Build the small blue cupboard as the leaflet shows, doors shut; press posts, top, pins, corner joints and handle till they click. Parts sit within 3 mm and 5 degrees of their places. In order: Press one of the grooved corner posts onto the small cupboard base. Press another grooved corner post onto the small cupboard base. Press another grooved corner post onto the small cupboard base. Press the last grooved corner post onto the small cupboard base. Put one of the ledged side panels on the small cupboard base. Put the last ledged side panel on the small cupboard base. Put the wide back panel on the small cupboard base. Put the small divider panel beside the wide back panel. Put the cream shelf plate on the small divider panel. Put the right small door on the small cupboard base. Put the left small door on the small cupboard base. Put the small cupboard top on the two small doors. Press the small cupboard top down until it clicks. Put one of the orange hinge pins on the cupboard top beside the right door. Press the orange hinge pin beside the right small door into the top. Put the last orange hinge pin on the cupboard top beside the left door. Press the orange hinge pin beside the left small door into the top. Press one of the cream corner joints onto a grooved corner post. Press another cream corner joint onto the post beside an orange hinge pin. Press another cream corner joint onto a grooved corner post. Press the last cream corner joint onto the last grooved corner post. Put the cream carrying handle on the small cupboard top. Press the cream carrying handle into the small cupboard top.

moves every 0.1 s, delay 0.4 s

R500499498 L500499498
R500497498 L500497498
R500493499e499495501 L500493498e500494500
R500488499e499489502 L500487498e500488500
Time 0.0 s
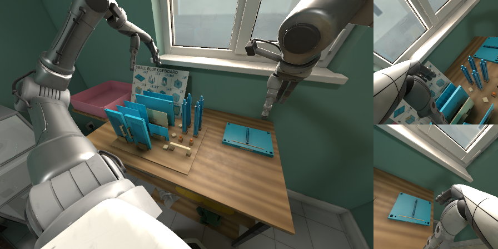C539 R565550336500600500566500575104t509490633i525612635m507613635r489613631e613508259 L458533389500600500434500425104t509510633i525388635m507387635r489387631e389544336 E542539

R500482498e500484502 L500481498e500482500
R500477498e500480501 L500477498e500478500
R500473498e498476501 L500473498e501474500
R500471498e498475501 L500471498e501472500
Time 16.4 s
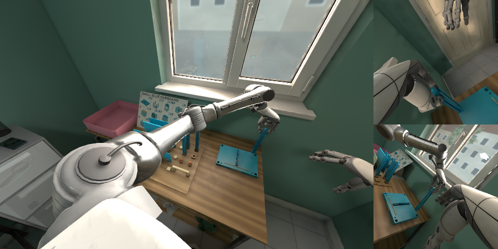C539 R628608311489591541477458588104t509490633i525612635m506613635r489613631e637590183 L608616377502600498407503537005t516464634i517434635m507452568r489453560e504579355 E542539

Lt501483494
L499500499t501483494
Lt501483494
Lt501483495
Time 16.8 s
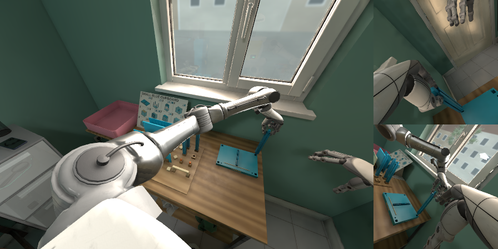C539 R628608311489591541477458588104t509490633i525612635m506613635r489613631e637590183 L613618377503600499407503537005t516464634i517434635m507452568r489453560e510577352 E542539

L498499500t501483495
Lt501483495
Lt501483494
L498500499t501483494
L498502499t501483494
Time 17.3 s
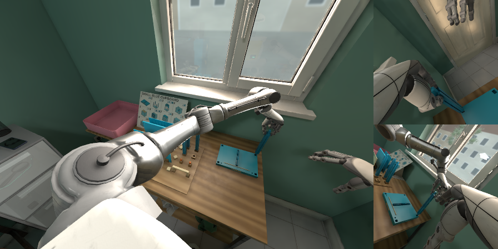C539 R628608311489591541477458587104t509490633i525612635m506613635r489613631e637590183 L613619377503600499407503537005t516464634i517434635m507452568r489453560e511578351 E542539

L498503499t501483494
L498502499t501483494
L497502499t501483495
L497503499t501483495
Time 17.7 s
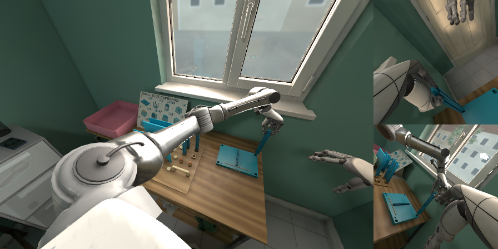C539 R628608311489591541477458588104t509490633i525612635m506613635r489613631e637590183 L613619377503600499407503537005t516464634i517434635m507452568r489453560e511578351 E542539

L498504500t501483495
L498505499t501483494
L498503499t501483494
Lt501483494
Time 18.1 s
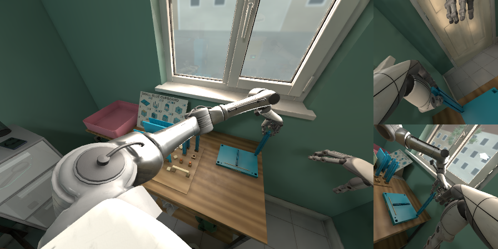C539 R628608311489591541477458588104t509490633i525612635m506613635r489613631e637590183 L613620377503600499407503537005t516464634i517434635m507452568r489453560e511578351 E542539

Lt501483494
Lt501483495
Lt501483495
Lt501483495
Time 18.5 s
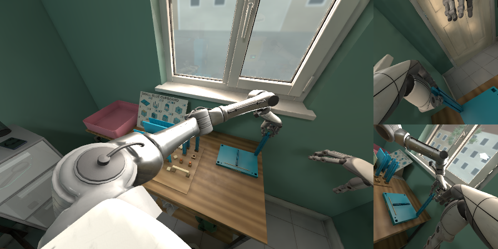C539 R628608311489591541477458588104t509490633i525612635m506613635r489613631e637590183 L613623377503600499407503537005t516464634i517434635m507452568r489453560e511580351 E542539

Lt501483494
L497499500t501483494
Lt501483494
Lt501483494
Lt501483495
Lt501483495
L498500500t501480493i503520492
L497503500500500499500t501479492i503521492
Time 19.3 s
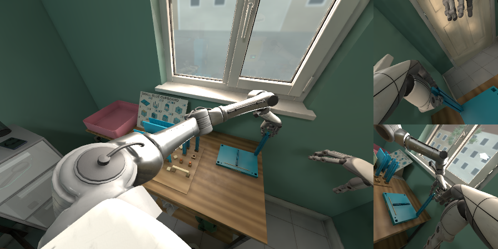C539 R628608311489591541477458587104t509490633i525612635m506613635r489613631e637590183 L613623377503600499407503537005t516464634i517434635m507452568r489453560e510580351 E542539

L496506500t501479492
L497508500t501479492
L498509500t501479493i504521492
L498512500499500500500t501479493
Lt501480493
L497507500t501480493
